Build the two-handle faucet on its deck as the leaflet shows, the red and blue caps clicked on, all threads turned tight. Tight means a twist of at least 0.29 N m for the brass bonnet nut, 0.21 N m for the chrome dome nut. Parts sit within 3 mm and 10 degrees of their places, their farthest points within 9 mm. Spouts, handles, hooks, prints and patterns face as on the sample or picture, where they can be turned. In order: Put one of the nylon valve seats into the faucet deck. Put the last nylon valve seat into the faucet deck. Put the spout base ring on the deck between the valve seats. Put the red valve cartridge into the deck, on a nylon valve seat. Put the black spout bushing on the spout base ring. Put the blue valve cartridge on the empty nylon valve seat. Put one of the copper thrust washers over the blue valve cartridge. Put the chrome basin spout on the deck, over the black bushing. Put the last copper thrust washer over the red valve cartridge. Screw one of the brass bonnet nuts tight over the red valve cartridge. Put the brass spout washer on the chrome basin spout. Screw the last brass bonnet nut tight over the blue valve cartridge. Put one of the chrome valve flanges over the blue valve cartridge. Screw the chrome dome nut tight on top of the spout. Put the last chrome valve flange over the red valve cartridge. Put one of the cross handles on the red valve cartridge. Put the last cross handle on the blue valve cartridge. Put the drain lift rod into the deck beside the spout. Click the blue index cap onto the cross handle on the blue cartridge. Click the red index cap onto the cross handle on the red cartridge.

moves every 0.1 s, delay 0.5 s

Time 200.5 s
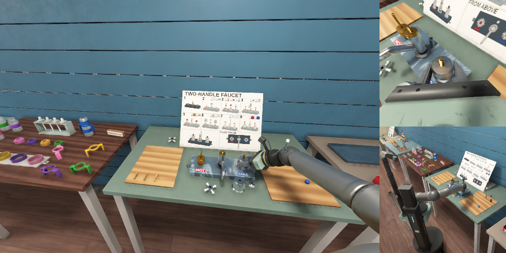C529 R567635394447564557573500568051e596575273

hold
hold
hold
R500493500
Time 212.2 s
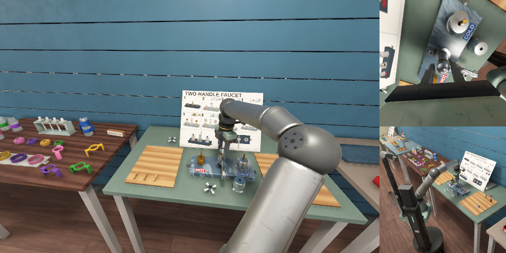C529 R541619396499600500555500416040e561548308

R499500500500446500500
R500500500500445500500
R501500500501446500500
R500500500501446500500
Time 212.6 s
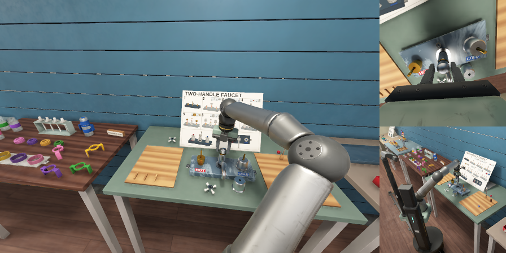C529 R541619396499600499599501484040e569556310

R500501500500446500500e514522508
R500501500500446500500
R500500500500446500500
R500500500500446500500
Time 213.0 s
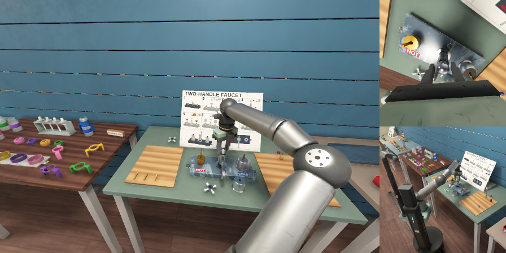C529 R541619396499600500579501561040e576563312

R500500501500445500500
R500500500500445501500e503509504
R499500500500446501500
R500500500501446500500e500500500
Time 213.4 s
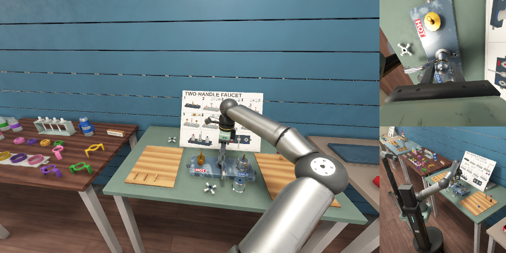C529 R542619396499600500519500598040e580571314

R500501500501445500500e499495498
R500500499500446500500e500497498
R500500500500446500500
R500500500500458500500
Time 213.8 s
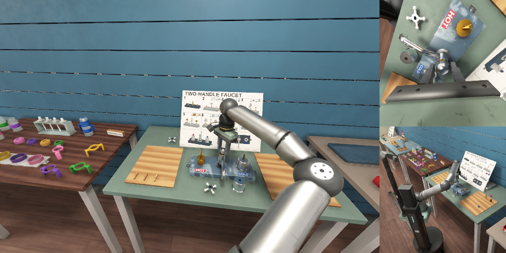C529 R541618396499600499433500574040e583577317

R500500500500480501500
hold
R500500500500500500500
R500500500500500500460
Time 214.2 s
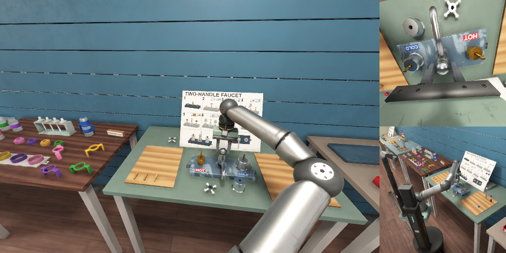C529 R541619396500600499401500511040e582577317

R500500500
hold
hold
R499500500500512500500
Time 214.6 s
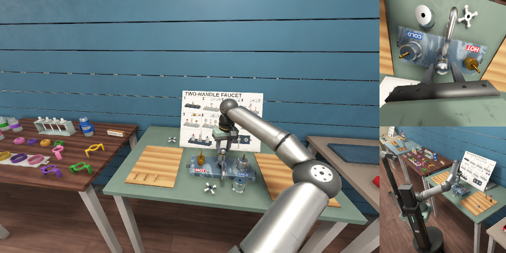C529 R541619396499600499402499483040e584579318

R499500500500534500500
R499500500500550500500
R499500500500555499500
R499500500499554499500e491483494
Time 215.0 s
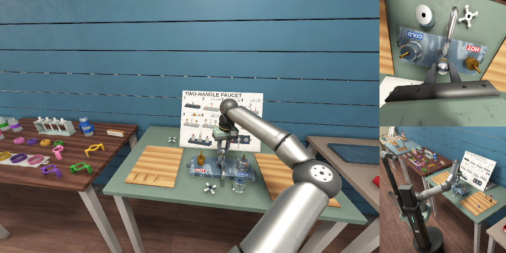C529 R542619396499600499402499483029e583579318

R499500500499554499500
R499500500499555499500
R499500500499555500500
R499500500499554500500
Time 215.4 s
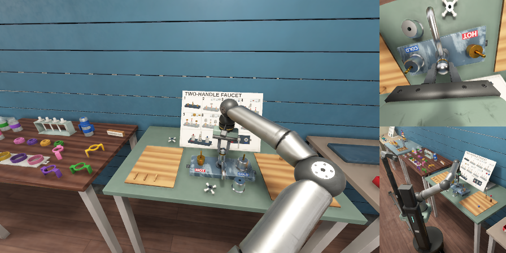C529 R542619396499600500411499546029e581572315

R499500500499554500500
R499500500498554500500
R498500500498555500500
R498500501498555500500
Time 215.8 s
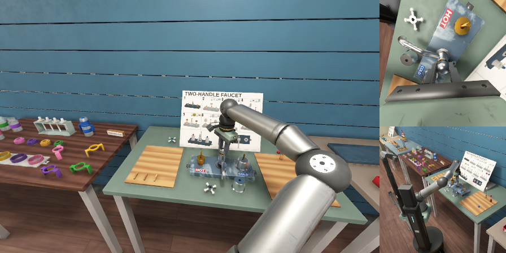C529 R542619396499600500473499596029e576564312

R498500501498554500500
R499500501499554501500
R499500501499554501500
R499500501499555501500
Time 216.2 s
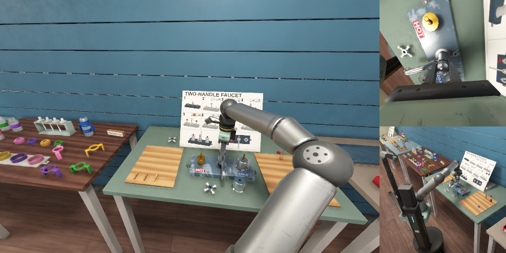C529 R542619396500600501553500585029e569555309

R499500501500555501500
R499500501500554501500
R499500501500554501500
R499500501500554501500
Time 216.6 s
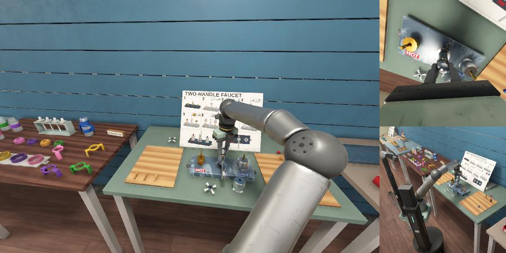C529 R542619395500600500598500519029e561549308

R499500501500554500500
R499500501500555500500e490496501
R499500501500554500500e495498500
R499500501500554500500e498499500
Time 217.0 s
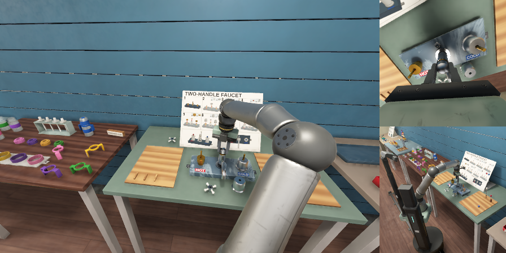C529 R542619395500600500586500449029e555545308

R500500501500555500500e501500501
R500500501500554500500e503501501
R499500500499554500500
R499500500499542500500
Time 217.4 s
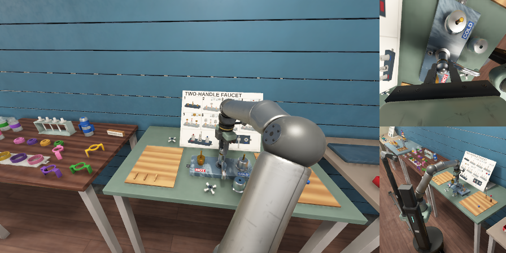C529 R541619396500600500521500402029e549542307

R499500500499520500500
hold
hold
R499500500500500500511
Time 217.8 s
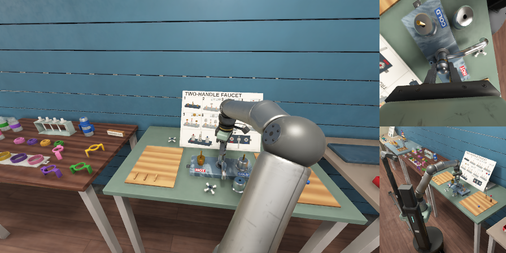C529 R541619396500600500435500424029e547541307

hold
hold
hold
R501500500499495500500
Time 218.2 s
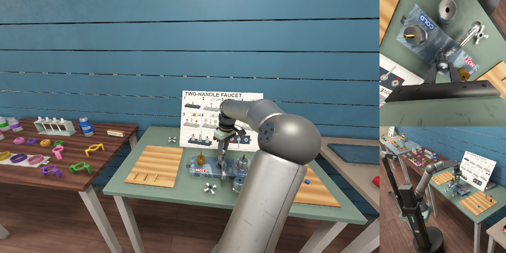C529 R542619396500600500422500437029e546541307

R500500500500476500500
R500500500500457501500
R500500500500448501500
R501501500500446500500
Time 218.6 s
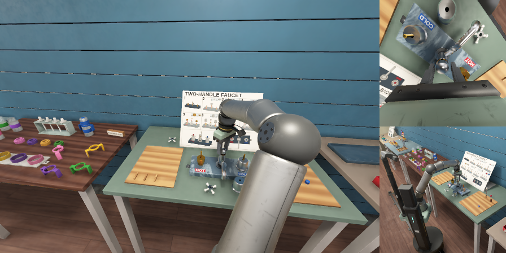C529 R541619396500600500422500438040e546541307

R500500500501445500500
R500500500500446501500
R500500500500446500500
R500500500500446500500
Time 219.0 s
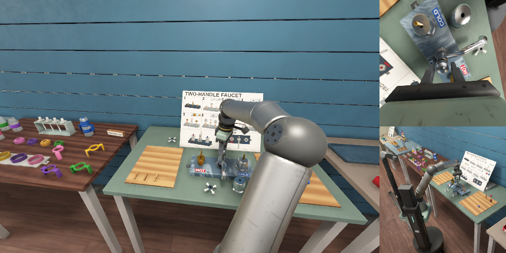C529 R541619396499600500466499406040e552543308

R500500500500446500500
R501501500500445501500
R500500500500445501500
R500500500500446500500
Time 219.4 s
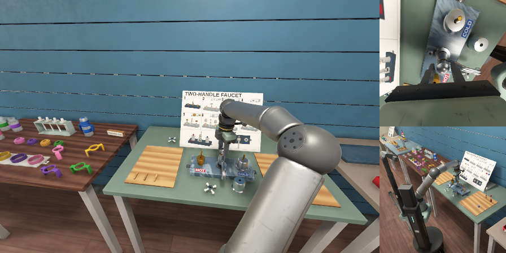C529 R541619396499600500546500411040e560548308

R499500500501446500500
R500501500501446500500
R500501500500446500500
R500500500500446500500
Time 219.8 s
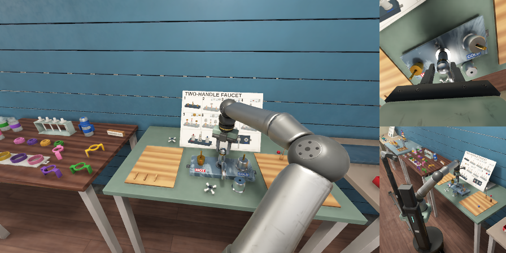C529 R542619396499600499597501474040e569556310

R500500500500446500500e513522508
R500500500500445500500
R500500500500445500500
R500500500500446500500
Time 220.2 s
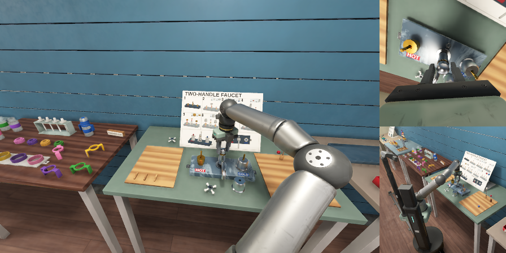C529 R541619396499600500585501553040e575563312

R500501500500446500500
R500501500500446501500e505510503
R500500500500446501500
R500500500501446500500e500500500
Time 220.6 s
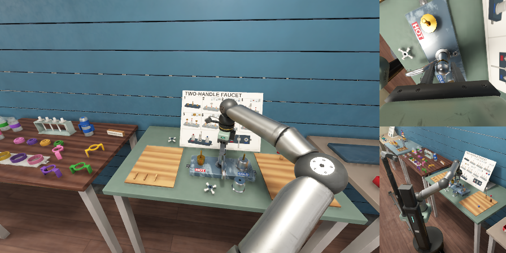C529 R541619396500600499518501598040e580572315

R500500500501445500500
R500499499501446500500e500498499
R500501501500446501500
R500500500500449500500
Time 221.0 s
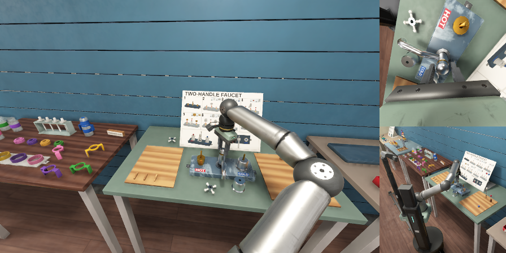C529 R542619396499600499441500581040e583578317

R500501501500468500500
hold
hold
R501500500500500500460
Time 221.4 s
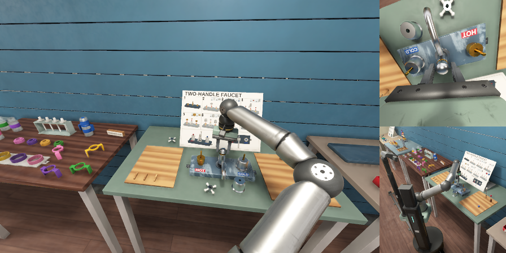C529 R541619396499600500401499511040e583578318

hold
hold
hold
R499500499500504500500
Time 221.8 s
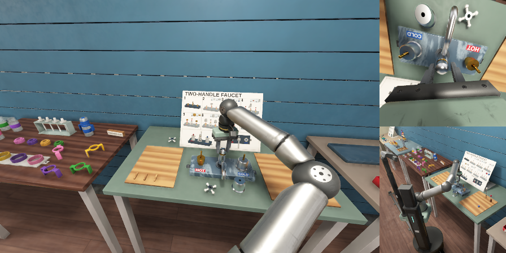C529 R541619396500600500402499483040e584580318

R499500499500523500500
R499500499500544500500
R499500499500553500500
R499500499499554500500
R499500499499555500500
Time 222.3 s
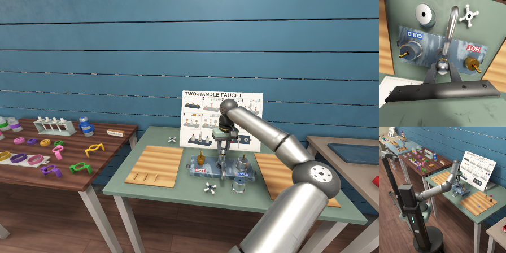C529 R542619396500600500401500483030e584580318

R499500499499555500500
R498500500499555500500
R498500500499555500500e487482495
R498500500499555500500
